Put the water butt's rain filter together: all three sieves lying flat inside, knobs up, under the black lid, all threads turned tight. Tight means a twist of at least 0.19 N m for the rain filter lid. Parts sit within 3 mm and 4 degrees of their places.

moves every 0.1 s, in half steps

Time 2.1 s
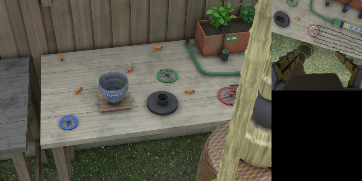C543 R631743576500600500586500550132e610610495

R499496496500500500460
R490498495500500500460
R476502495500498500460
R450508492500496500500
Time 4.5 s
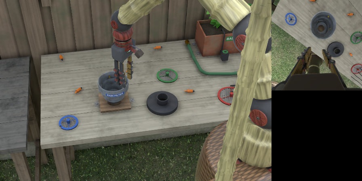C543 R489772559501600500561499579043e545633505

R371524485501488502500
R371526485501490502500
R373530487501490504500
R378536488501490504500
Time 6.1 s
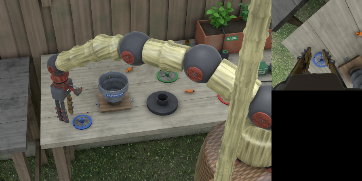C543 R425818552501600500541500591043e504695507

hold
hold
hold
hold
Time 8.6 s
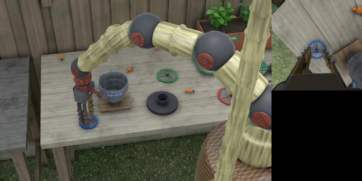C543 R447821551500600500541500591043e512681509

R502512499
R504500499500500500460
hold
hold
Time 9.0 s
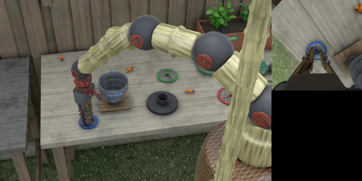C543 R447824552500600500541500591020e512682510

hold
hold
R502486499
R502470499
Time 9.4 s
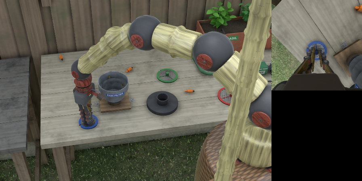C543 R447823552500600500541500591014e512682510

R502442499501504502500
R504420499500510500500
R507406502500520500500
R510402507500530500500
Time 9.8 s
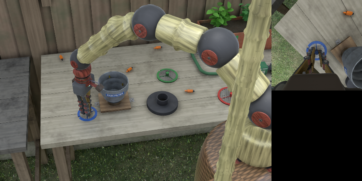C543 R447808552499600501549500587014e515670508

R519402522499534498500
R531408537498538499500
R548424557498540501500
R562442571500542500500
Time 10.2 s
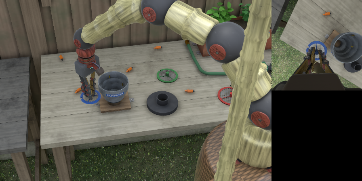C543 R452791558499600500568500573014e523657509

R574464583499544498500
R577482586499544498500
R568494578500538500500
R556496565502530499500
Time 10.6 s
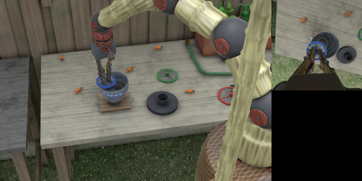C543 R467785576499600499588501547014e532655518

R540494545502522499500
R526494526502514499500
R514496511
hold
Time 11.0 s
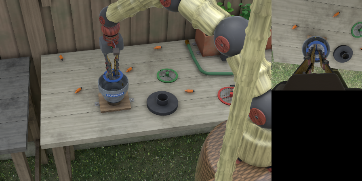C543 R475785585500600500594500534014e535655522

hold
hold
hold
R503508497
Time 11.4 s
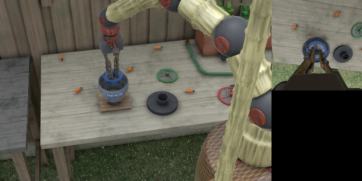C543 R475785585500600500594500534014e535655522

R502520493
R503536489
R501542489500498500500
R502548491
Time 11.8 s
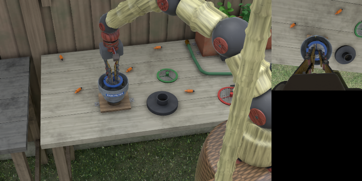C543 R474793584500600500594500535014e533660523

R505548494
R505544496
R504534499
R504526499
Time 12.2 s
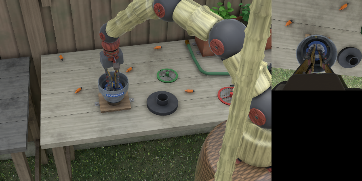C543 R474803583500600500594500535014e531666524

R504524499
R504524499
R502522499
R502518499
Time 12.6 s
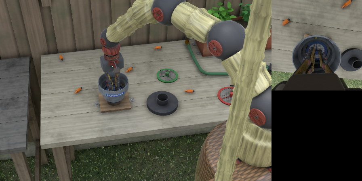C543 R474809583500600500594500535014e530670525

R504516499
R504506499
hold
hold
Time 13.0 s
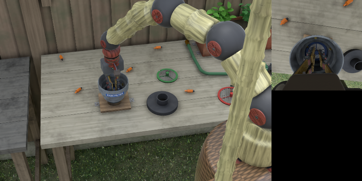C543 R474811583500600500594500535014e530672526

R504500499500500500514
hold
hold
hold
hold
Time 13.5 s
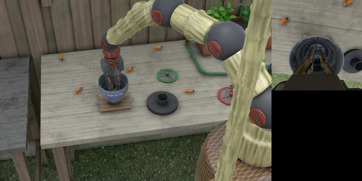C543 R475812583500600500594500535021e530672526

R502496499
hold
hold
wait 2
R504482499
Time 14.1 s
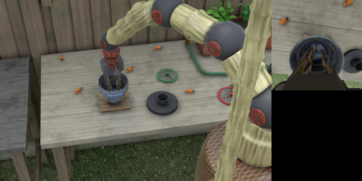C543 R474812583500600500594500535028e530672526

R504464499
R502436499
R504414501
R515402508
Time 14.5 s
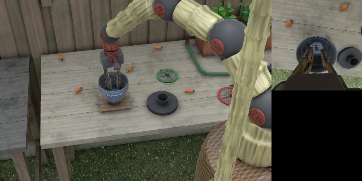C543 R475800583500600500594500535028e532663524

R533406520
R563436544498504501500
R592468567498506501516
R610492578499508498500
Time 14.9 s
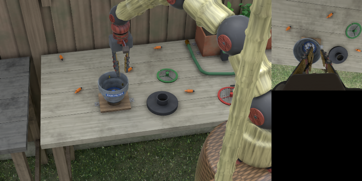C543 R487786592499600500595501533028e541654526

R611496580499508498500
R610498577500508500500
R607500575502508499500
R605506574502508499500
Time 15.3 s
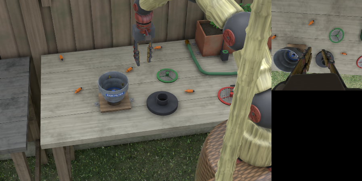C543 R510786610499600500596501527043e554655535

R602518571501508498500
R594536566499508498500
R582552560502508499500
R568568547502508499500
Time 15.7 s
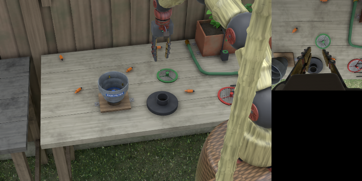C543 R531794625500600499598500521044e563664545

R552578535502506499500
R533584522502506499500
R517580510502506499500
R507560502502504499500
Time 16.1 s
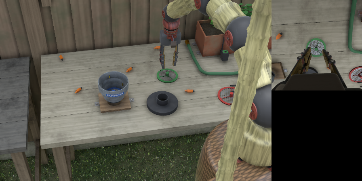C543 R539812632500600499599500516044e567680552

R501538498
R499516496504502499500
hold
R499494498
